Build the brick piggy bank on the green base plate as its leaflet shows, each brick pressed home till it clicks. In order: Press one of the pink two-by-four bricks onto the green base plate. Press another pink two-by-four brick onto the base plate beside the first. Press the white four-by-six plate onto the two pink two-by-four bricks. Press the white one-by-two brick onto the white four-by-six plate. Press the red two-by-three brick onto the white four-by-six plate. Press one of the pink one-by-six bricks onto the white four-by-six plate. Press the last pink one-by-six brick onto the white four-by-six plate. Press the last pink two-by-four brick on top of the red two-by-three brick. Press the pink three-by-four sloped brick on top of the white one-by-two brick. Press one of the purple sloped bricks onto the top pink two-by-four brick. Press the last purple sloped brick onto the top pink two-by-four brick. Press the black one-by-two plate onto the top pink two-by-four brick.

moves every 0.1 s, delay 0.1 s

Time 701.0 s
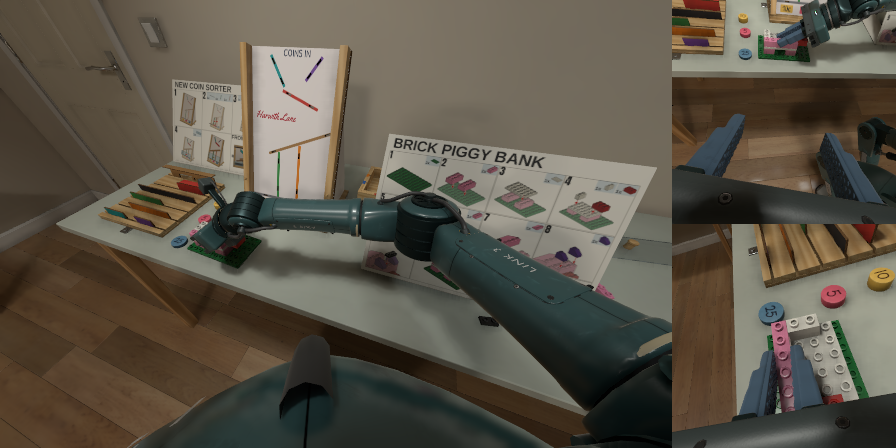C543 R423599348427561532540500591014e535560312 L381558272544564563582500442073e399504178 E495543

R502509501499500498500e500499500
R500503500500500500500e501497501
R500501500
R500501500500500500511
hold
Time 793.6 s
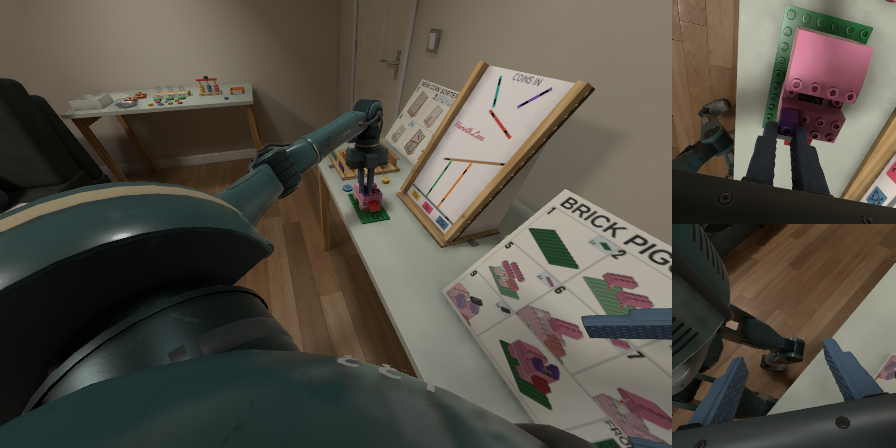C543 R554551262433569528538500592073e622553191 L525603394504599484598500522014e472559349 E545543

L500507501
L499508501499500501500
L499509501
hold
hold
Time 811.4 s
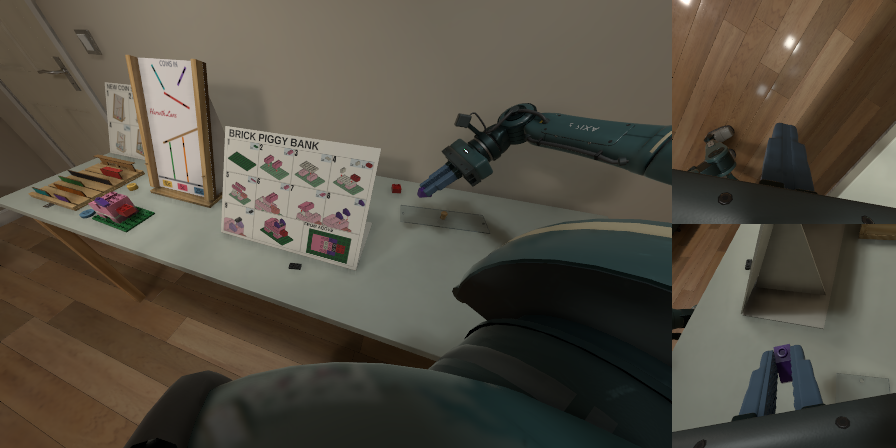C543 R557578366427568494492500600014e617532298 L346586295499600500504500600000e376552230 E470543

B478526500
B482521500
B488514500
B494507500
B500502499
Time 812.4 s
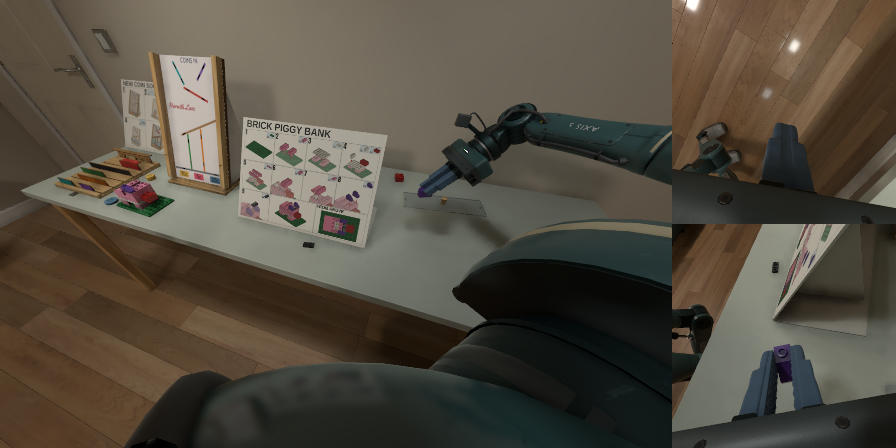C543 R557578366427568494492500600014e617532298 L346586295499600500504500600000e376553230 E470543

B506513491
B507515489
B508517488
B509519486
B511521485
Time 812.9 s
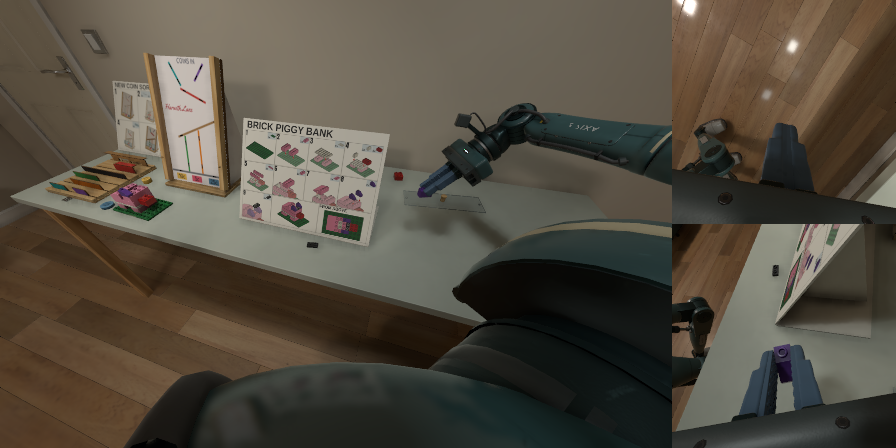C543 R557578366427568494492500600014e617532298 L346586295499600500504500600000e376553230 E470543

B512523484
B512524483
B512526481
B514528480
B515529479
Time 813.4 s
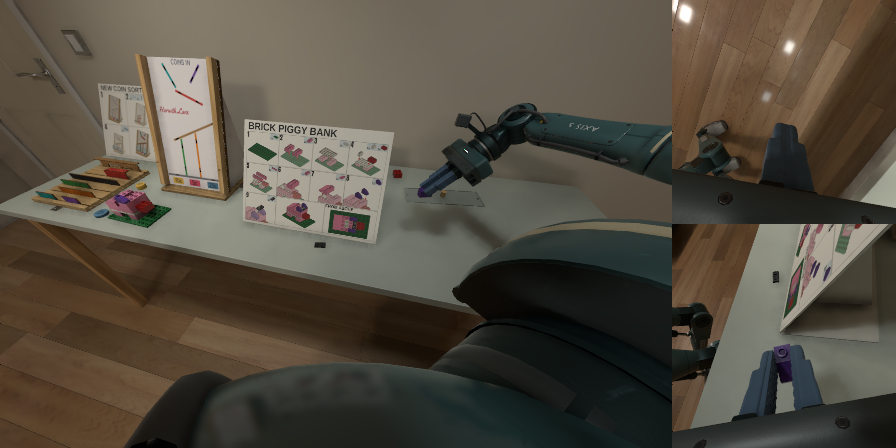C543 R557578366427568494492500600014e617532298 L346586295499600500504500600000e376552230 E470543

B515530478
B516531477
B517533476
B517534475
B518535474
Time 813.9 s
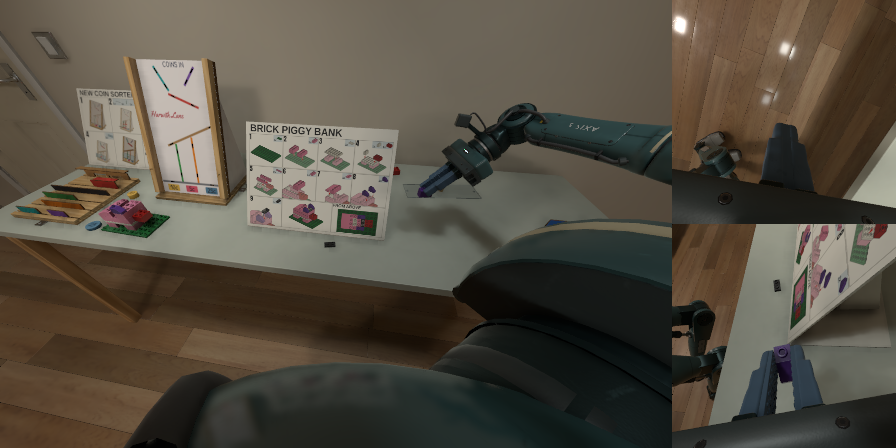C543 R557578366427568494492500600014e617532298 L346586295499600500504500600000e376552230 E470543

B519537473
B519538473
B519539472
B520539471
B521539471
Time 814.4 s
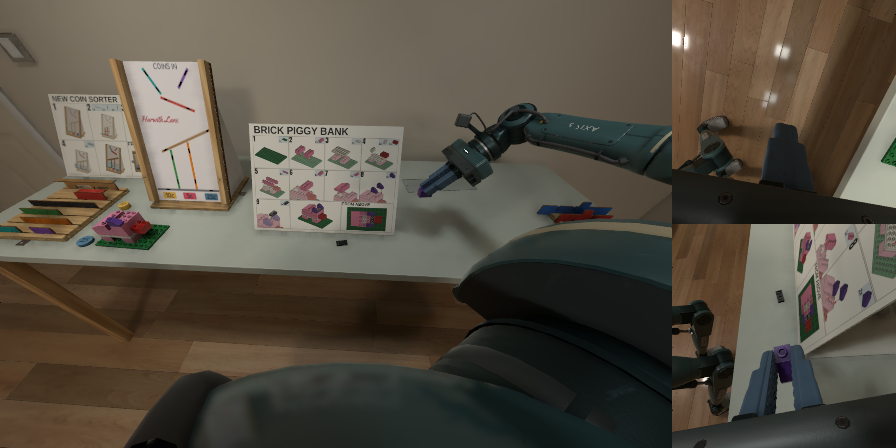C543 R557578366427568494492500600014e617532298 L346586295499600500504500600000e376552230 E470543

B521540471
B521541470
B520541470
B521541470
B521541471
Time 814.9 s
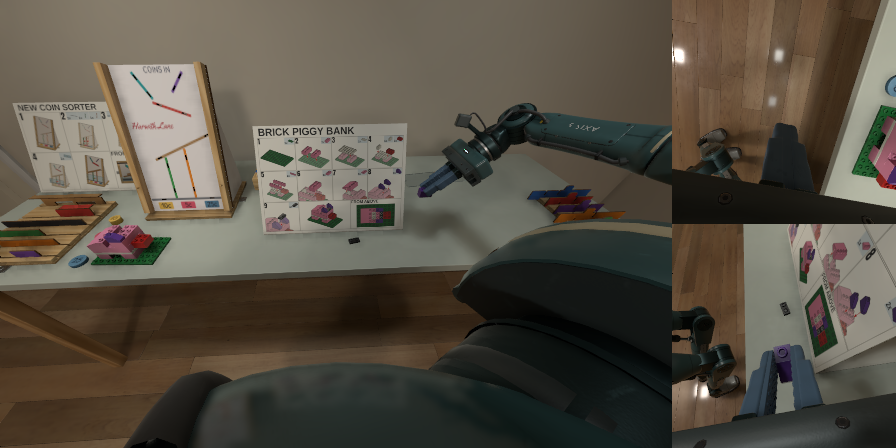C543 R557578366427568494492500600014e618532298 L346586295499600500504500600000e376552230 E470543

B521541470
B521541470
B521540470
B521540471
B520540471
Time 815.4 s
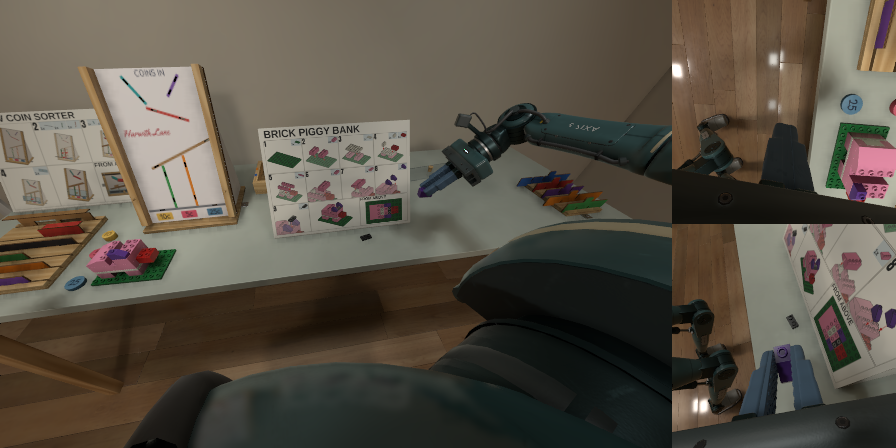C543 R557578366427568494492500600014e617532298 L346586295499600500504500600000e376552230 E470543

B520539472
B519538472
R500501500 B519538472
B519537473
B519537473
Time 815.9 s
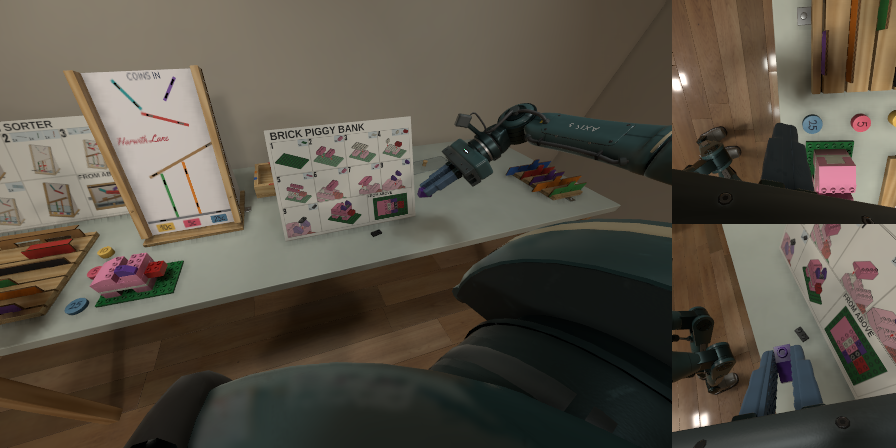C543 R557578366427568494492500600014e618532297 L346586295499600500504500600000e376552230 E470543

B518536474
B517535475
B517533476
B516531478
B515530478
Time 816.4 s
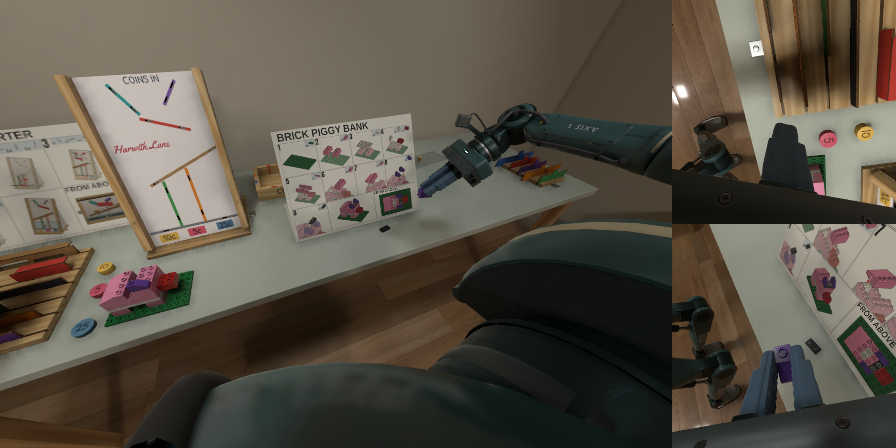C543 R557578366427569494492500600014e618532298 L346586295499600500504500600000e377552230 E470543

B514528479
B514527480
B513525482
B512524483
B511522484
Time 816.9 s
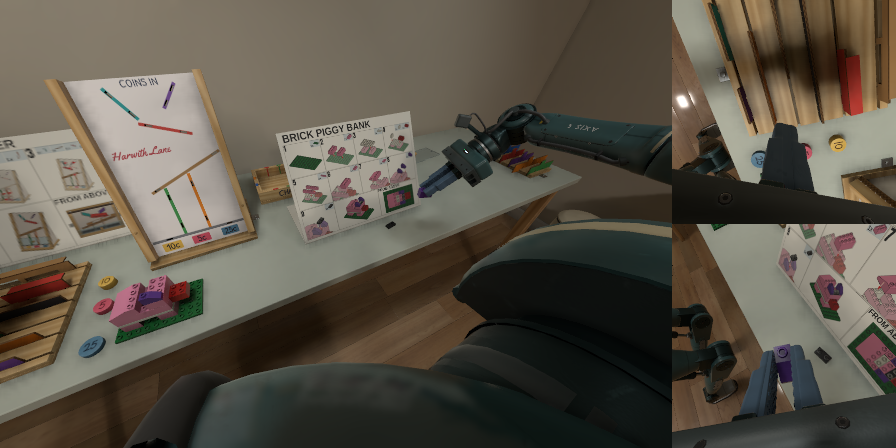C543 R557579365427568494492500600014e618532297 L346586295499600500504500600000e376552230 E470543

B510521485
B509518487
B508516488
B507514490
B506513491
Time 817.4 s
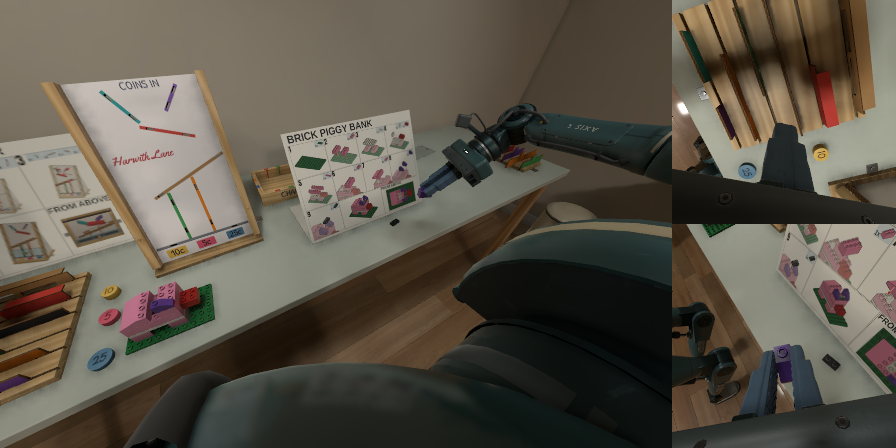C543 R557578366427569494492500600014e618532298 L346586295499600500504500600000e376552230 E470543

B505510492
B504508494
B503506496
B502505497
hold
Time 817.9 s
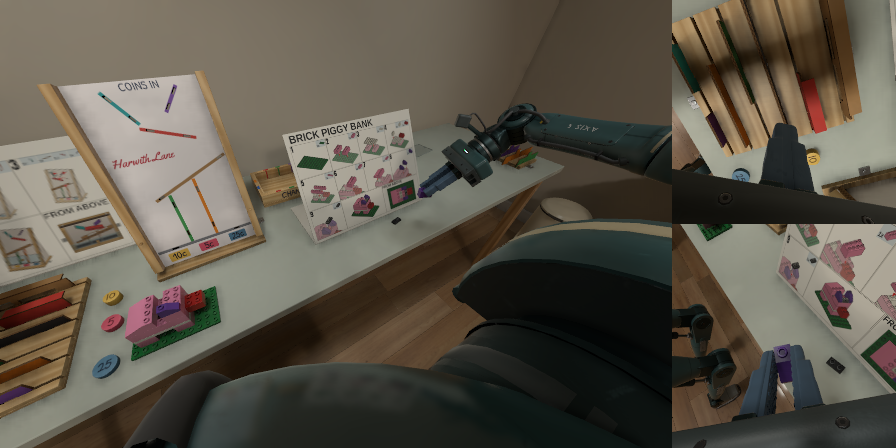C543 R557579366427568494492500600014e617532297 L346586295499600500504500600000e376552230 E470543

hold
hold
R490500494500499500500
R477500488500498500500
R466501482500497500500
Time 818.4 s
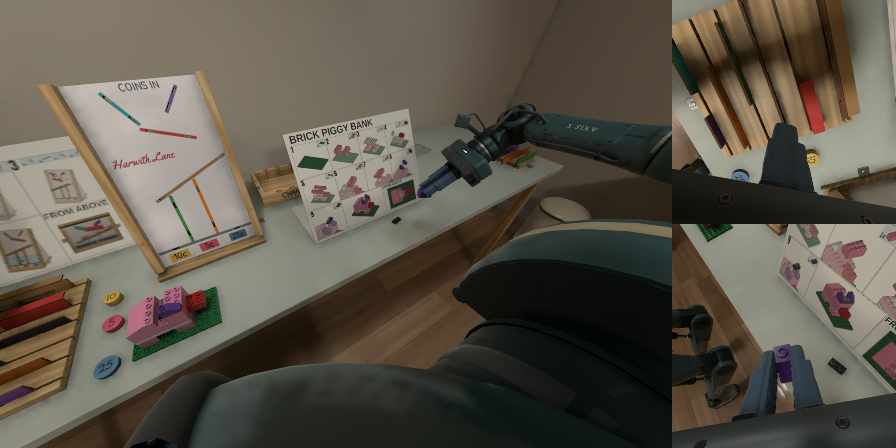C543 R555579365427568493491500600014e617532297 L346586295499600500504500600000e376553230 E470543

R458501478500497501500
R453500475500497501500
R451500474500496500500
R451501474500496500500
R451501474500496501500
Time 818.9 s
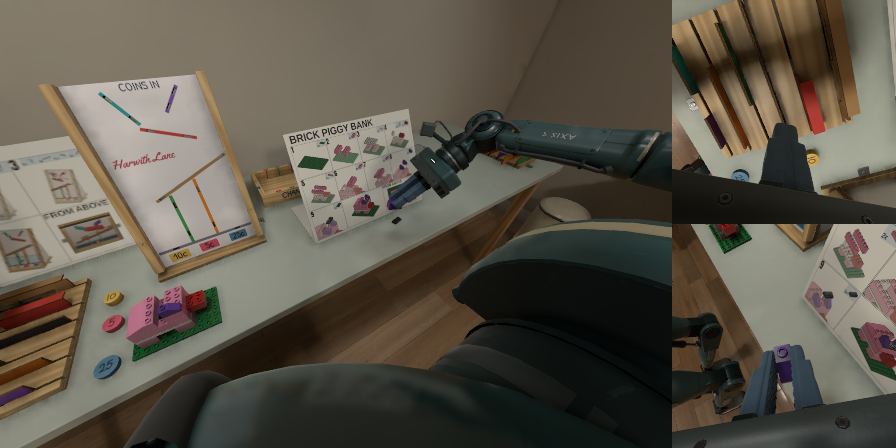C543 R533579354428569489485500599014e617534300 L346586295499600500504500600000e376553230 E470543

R452500474500496501500
R451500474500496501500
R451500476500496501500
R451500476500496501500
R450500477500496501500
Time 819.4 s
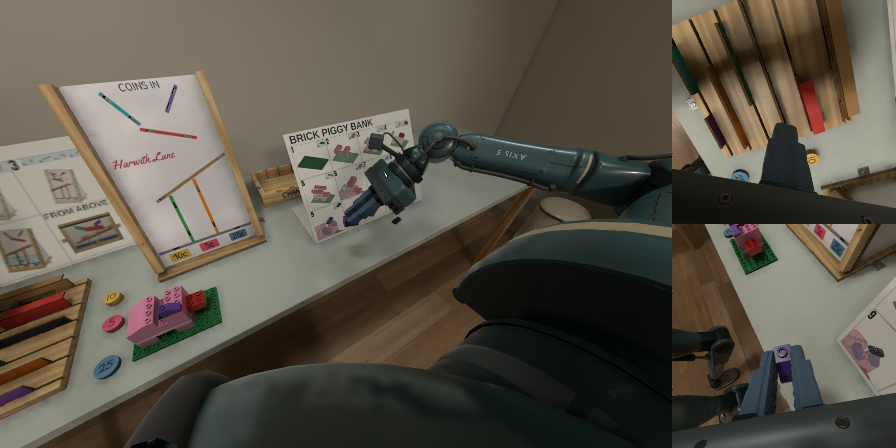C543 R507580340429568484478500598014e610546310 L346586295499600500504500600000e376552230 E470543

R449501477500496501500e463527530
R450501479500496500500
R450501480500496500500
R449501481500496501500
R449501482500496501500
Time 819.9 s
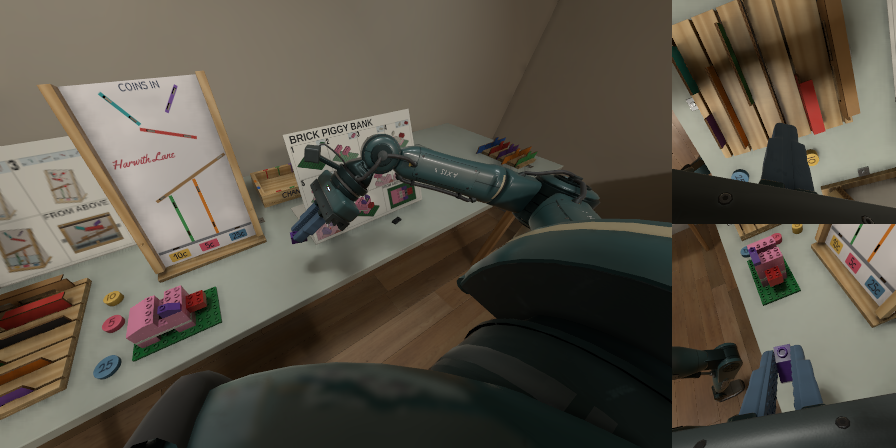C543 R480581329431569478470501596014e589560326 L346586295499600500504500600000e376552230 E470543

R449501483500497500500
R448501484500497500500
R447502485500496501500
R447502486500496501500
R448503487500496501500
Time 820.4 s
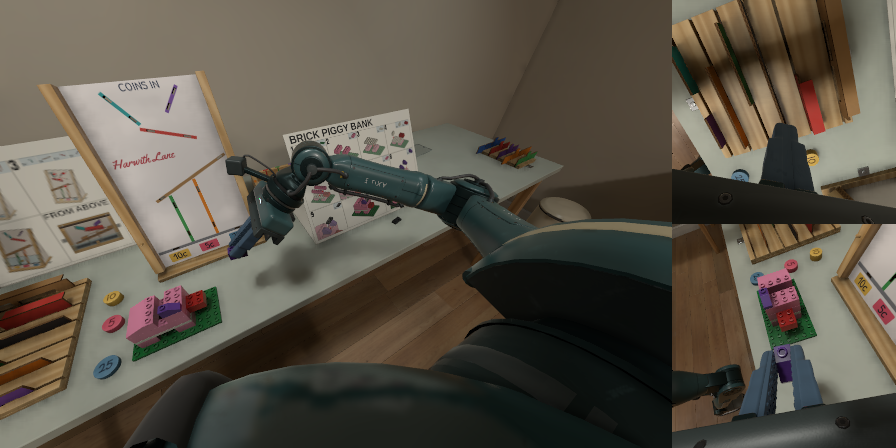C543 R451582320432568473464501593014e560568335 L346586295499600500504500600000e376552230 E470543

R447505487500496500500
R448510488500497500500
R452514489501497501500
R464520492501497501500
R478523496500498501500
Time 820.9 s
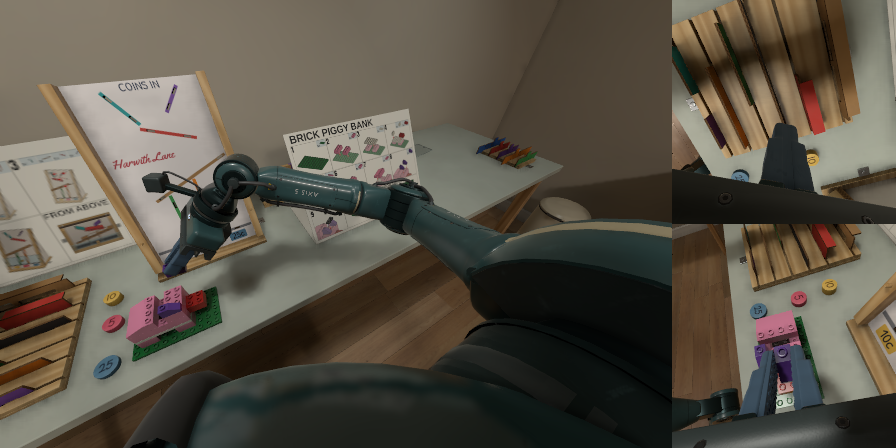C543 R424586313434568468457500590014e532569333 L346586295499600500504500600000e376552230 E470543

R491521499
R498516500
R501510500
R501506500
hold
